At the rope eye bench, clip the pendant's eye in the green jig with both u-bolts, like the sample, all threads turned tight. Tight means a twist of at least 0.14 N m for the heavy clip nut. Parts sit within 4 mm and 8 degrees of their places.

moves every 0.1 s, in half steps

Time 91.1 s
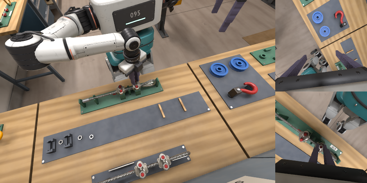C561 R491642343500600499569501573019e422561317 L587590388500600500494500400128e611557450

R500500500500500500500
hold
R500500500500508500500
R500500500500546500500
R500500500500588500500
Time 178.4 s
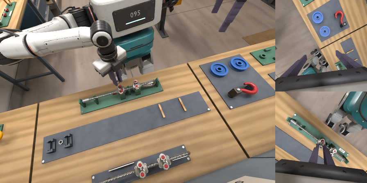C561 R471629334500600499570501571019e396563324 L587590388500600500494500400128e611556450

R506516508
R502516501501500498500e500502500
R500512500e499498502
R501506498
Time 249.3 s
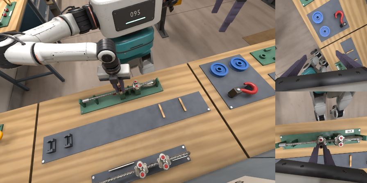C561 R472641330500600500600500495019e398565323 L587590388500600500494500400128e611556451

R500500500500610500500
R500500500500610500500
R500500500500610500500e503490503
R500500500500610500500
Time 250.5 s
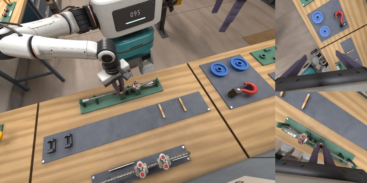C561 R472641330500600500416500446019e399558325 L587590388500600500494500400128e611556451

R500498500500608500500
R500498500500608500500e503482505
R500498500500602500510
R500498500499564502500
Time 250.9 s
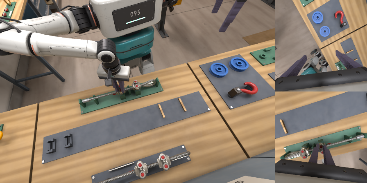C561 R472641330500600500402500519019e399554326 L587590388500600500494500400128e611556451

hold
R500498500500502500500
hold
hold
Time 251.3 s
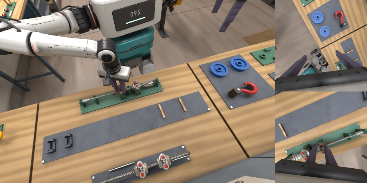C561 R472641330500600500403500523029e400554326 L587590388500600500494500400128e611556451

R500502500500494500500
R500504500500462500500
R500506500500426500500
R500506500500412500500e498510496
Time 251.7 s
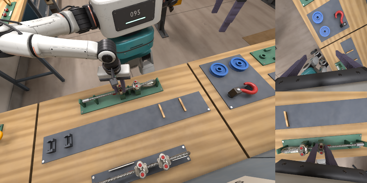C561 R472642330500600500401500485029e399556325 L587590388500600500494500400128e611556451

R500502500500410500500
R500500500500408500500
R500500500500416500484
R500500500500448500500
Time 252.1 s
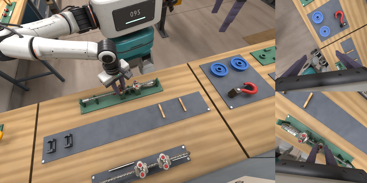C561 R472642330500600500429500429029e399558324 L587590388500600500494500400128e611556451

hold
hold
hold
hold
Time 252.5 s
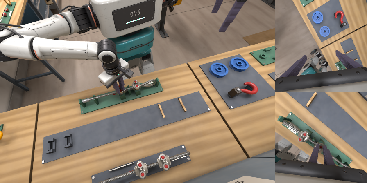C561 R472642330500600500432500427019e399559324 L587590388500600500494500400128e611556451

R500500500500506500500
R500500500500538500500e502490504
R500500500500574500500
R500500500500588500500
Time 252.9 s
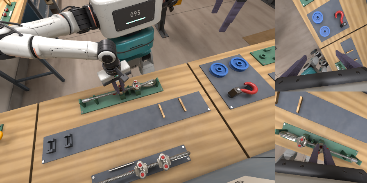C561 R472642330500600500409500458019e399557325 L587590388500600500494500400128e611556451

R500500500500590500500e505486504
R500500500500590500500
R500500500500584500510
R500500500500552500500
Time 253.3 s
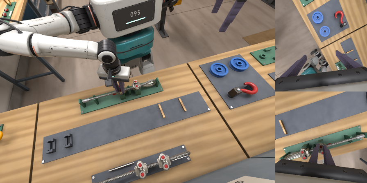C561 R472642330500600500402500520019e400555326 L587590388500600500494500400128e611556451

R500500500500518500500
hold
hold
hold
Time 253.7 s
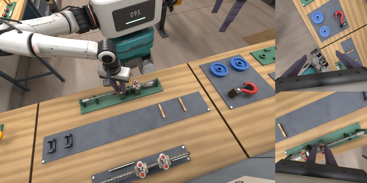C561 R472642329500600500403500523029e400555326 L587590388500600500494500400128e611556451

R500500500500494500500
R500500500500462500500
R500500500500426500500e498504499
R500500500500412500500
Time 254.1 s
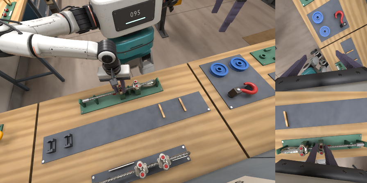C561 R472642329500600500401500485029e400556325 L587590388500600500494500400128e611556451

R500500500500410500500
R500500500500408500500
R500500500500416500484e498506499
R500500500500448500500
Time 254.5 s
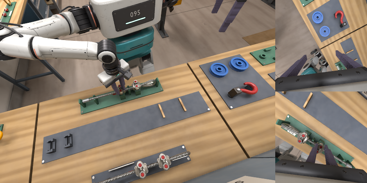C561 R472642329500600500426500433029e399558325 L587590388500600500494500400128e611556451

hold
hold
hold
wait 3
R500500500500538500500
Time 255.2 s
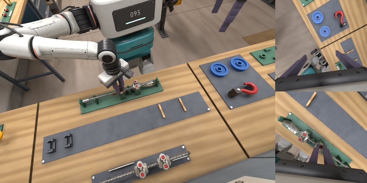C561 R472642330500600500431500427019e399558325 L587590388500600500494500400128e611556451

R500500500500578500500
R500500500500590500500
R500500500500590500500e502486504
R500500500498590499500
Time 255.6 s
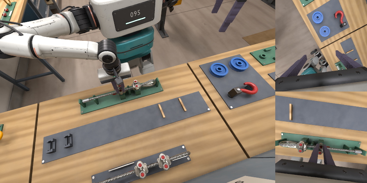C561 R472642330500600500402500482019e400556325 L587590388500600500494500400128e611556451

R500500500498584499510
R500500500500552500500
R500500500501518498500
hold
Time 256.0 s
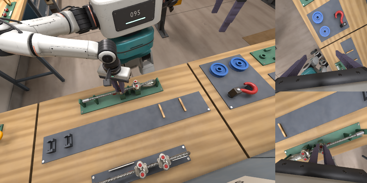C561 R472642330500600500403500523020e400555326 L587590388500600500494500400128e611556451

R500500500500500500500
hold
R500500500500492500500
R500500500500460500500e500500500
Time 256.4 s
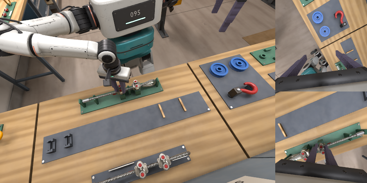C561 R472642330500600500403500522029e400555326 L587590388500600500494500400128e611556451

R500500500500428500500
R500500500500412500500
R500500500500410500500
R500500500500410500500e500508497
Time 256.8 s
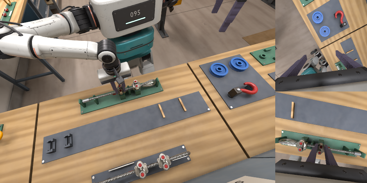C561 R472642330500600500405500468029e399557325 L587590388500600500494500400128e611556451

R500500500500416500484
R500500500500448500500
R500500500500482500500
hold
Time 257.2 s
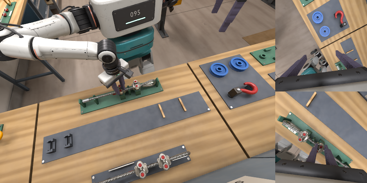C561 R472642330500600500432500427026e399558325 L587590388500600500494500400128e611556451

hold
hold
R500500500500506500500
R500500500500538500500
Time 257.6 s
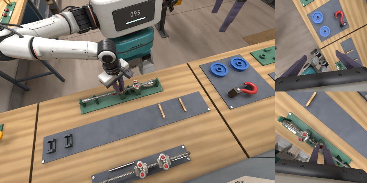C561 R472642330500600500430500428019e399558325 L587590388500600500494500400128e611556451

R500500500500574500500e502488504
R500500500500588500500
R500500500500590500500
R500500500500592500500e502486504
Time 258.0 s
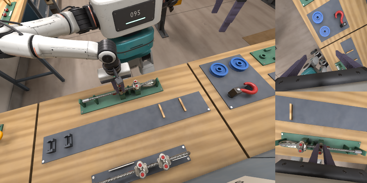C561 R472642330500600500404500474019e400556325 L587590388500600500494500400128e611556451

R500500500500584500510
R500500500498552499500
hold
hold
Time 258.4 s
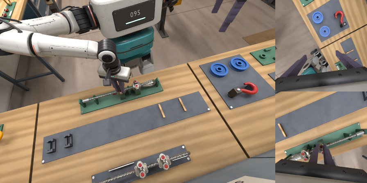C561 R472642330500600499403500523019e400555326 L587590388500600500494500400128e611556451

R500500500500500500500
hold
R500500500500494500500
R500500500500460500500
